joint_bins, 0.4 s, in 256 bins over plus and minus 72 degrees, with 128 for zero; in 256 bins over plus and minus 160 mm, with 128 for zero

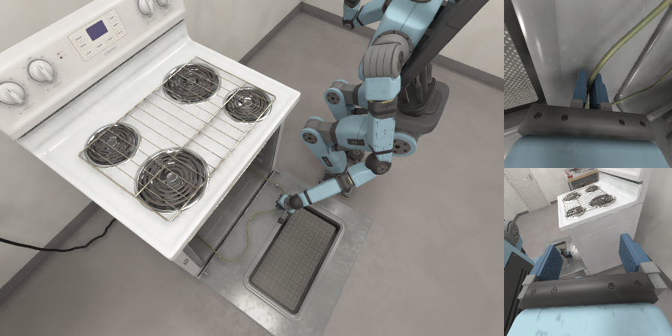R joints 43 16 -20 139 -108 73 9, 398 -55 818, 23 97 -13, 97 -23 -4, 94. L joints -30 12 39 74 58 -46 -157, 145 643 29, 42 -1 -91, 91 -4 42, 9. Torso joints 145. Camera 24 1168 1354, 25 -42 -87, -83 -55 3

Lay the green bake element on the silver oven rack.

128 128 128 128 128 128 128 255 128 128 128 128 128 129 127 77 128
